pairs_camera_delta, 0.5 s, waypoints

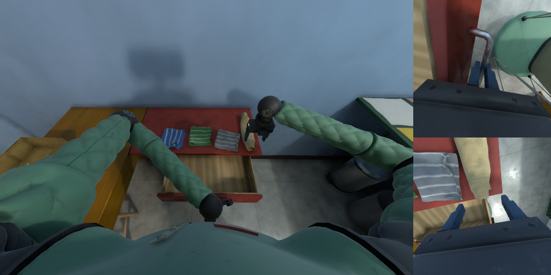R 251 6 716, 0 61 79, 100 1 -1, 83. L 15 353 692, 0 47 88, 0 88 -47, 12. Base. Head 0 52. Camera 1434, 0 -61 -79

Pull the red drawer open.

R: position x=+0 y=+0 z=+0 | L: position x=+1 y=+15 z=-12 rotation rx=-2.5 ry=+0.3 rz=+0.5 grip=-12 | base forward=+0 left=+0 turn_left=+0.0 | head pan=+0.1 tilt=-0.1
